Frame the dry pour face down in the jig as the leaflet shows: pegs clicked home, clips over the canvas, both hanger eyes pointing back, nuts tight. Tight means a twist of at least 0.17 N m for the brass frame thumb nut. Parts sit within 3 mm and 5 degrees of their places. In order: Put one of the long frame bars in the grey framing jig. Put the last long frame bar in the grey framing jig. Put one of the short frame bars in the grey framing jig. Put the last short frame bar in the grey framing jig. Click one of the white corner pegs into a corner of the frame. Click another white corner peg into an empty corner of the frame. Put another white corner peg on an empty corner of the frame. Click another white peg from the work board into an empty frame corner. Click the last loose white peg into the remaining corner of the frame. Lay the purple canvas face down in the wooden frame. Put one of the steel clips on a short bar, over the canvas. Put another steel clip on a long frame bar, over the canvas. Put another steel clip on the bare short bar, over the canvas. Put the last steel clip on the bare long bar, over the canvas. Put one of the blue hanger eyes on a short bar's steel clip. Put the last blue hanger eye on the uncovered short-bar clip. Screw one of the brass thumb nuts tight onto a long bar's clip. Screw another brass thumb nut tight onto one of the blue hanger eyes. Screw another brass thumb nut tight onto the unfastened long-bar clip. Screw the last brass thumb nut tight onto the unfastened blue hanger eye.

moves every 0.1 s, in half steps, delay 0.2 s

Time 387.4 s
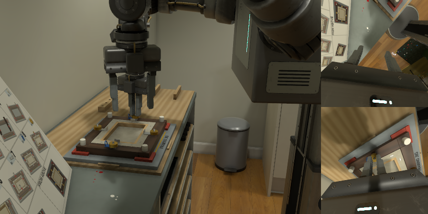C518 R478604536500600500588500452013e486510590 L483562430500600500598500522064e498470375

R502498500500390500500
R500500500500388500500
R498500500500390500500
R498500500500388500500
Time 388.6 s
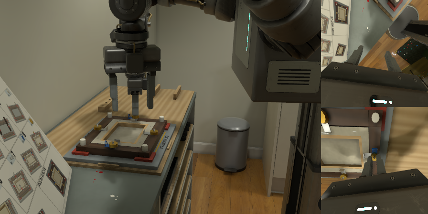C518 R478603536500600500477500597013e486502587 L483562430500600500598500522064e498469375

R500500500500388500500e500486496
R500500500500388500500
R500500500500388500500
R500500500500388500500
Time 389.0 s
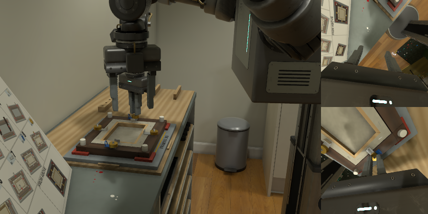C518 R478603536500600500420500560013e486500586 L483562430500600500598500522064e498469375

R502500500500388500500e500486492
R502500500500386500500
R500500502500388500500
R500500500500388500500
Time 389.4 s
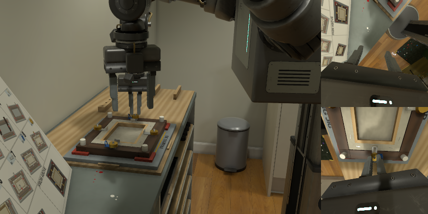C518 R478603536500600500401500484013e486498585 L483562430500600500598500522064e498469375

R500500500500392500500e500488490
R500506500500416500500
R500512500500454500500
R500510500500520500500
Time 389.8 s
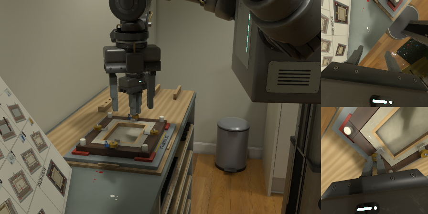C518 R478603536499600500449500414013e486495583 L483562430500600500598500522064e498469375

R500506500500578500500
R500506500500608498500
R500506500498616500500e500514508
R500506502500618500500
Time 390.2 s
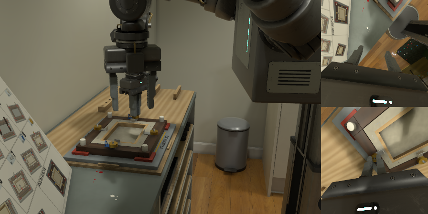C518 R478604536499600500439500421013e485497583 L483562430500600500598500522064e498469375

R500506502500618500500
R500506502500618500500
R500506500500616500500e500512508
R500506500500616500500
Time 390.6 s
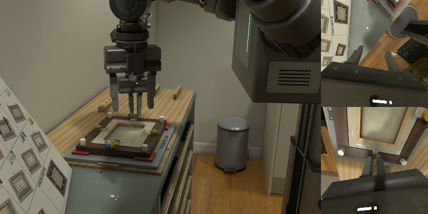C518 R478604536500600500401500490013e485499585 L483562430500600500598500522064e498469375

R500506500500616500500
R500506500500616500500
R500506502500616500500e500514508
R500506502500618500500
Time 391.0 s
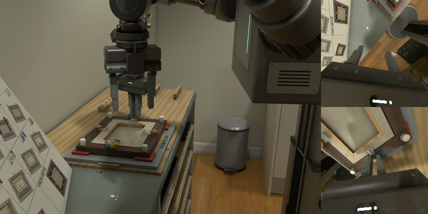C518 R478604536500600500424500565013e485502586 L483562430500600500598500522064e498470375

R500506502500616500500
R500506502500616500500e500516506
R500506502500618500500
R502506500500616500500
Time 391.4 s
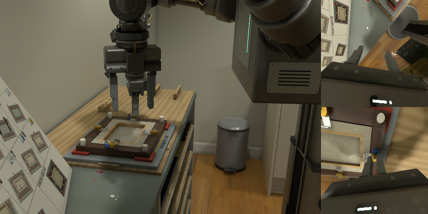C518 R478604535500600500505500600013e486505588 L483562430500600500598500522064e498469375

R502506500500618500500e500512506
R502506500500616500500
R502506500500618500500e498502498
R502506500500616500500
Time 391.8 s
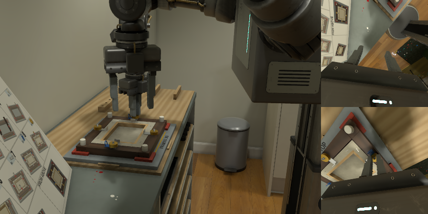C518 R478604536499600500576500565013e486507589 L483562430500600500598500522064e498470375

R502506500498616500500
R502506500498618500500e502512506
R500506500498610500500
R500504500500570498500
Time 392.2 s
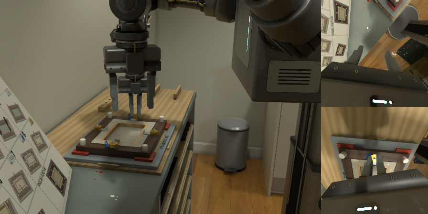C518 R478604536499600500599501489013e486508589 L483562430500600500598500522064e498469375

hold
R500504500500506500500
hold
hold
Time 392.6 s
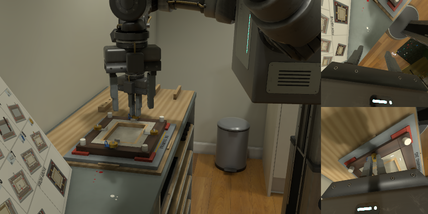C518 R478604536500600500587500451013e486509589 L483562430500600500598500522064e498470375

R502500500
R502494500500496500500
R500492500500464500500
R500494500500428500500
R500498500500402500500e500486498
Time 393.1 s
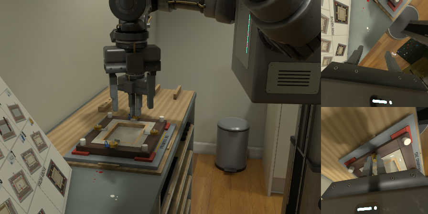C518 R478604536500600500587500452013e486508590 L483562430500600500598500522064e498470375

R500498500500392500500
R500500500500388500500
R500500500500386500500
R500500500500386500500e498486492
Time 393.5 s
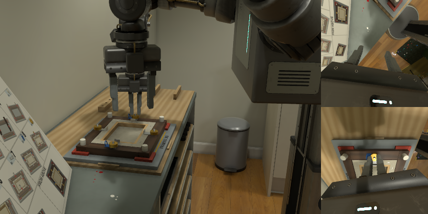C518 R478603536500600500599500511013e486506589 L483562430500600500598500522064e498470375

R500500500500386502500
R500500500500388502500
R502500500500388500500
R500498500500388500500e500486492
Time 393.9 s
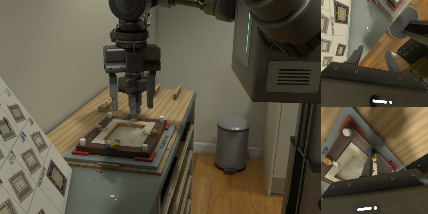C518 R478603536500600500553500585013e486503588 L483562430500600500598500522064e498469375

R500500502500388500500
R500500500500388500500
R500500500500388500500e500486492
R500500500500388500500
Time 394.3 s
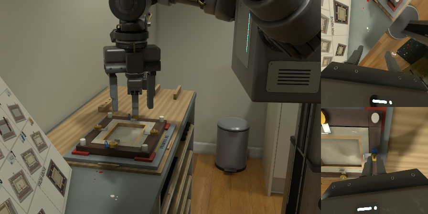C518 R478603536500600500476500597013e486501587 L483562430500600500598500522064e498469375

R500500500500388500500
R500498500500388500500
R500500500500388500500e500486494
R502500500500388500500
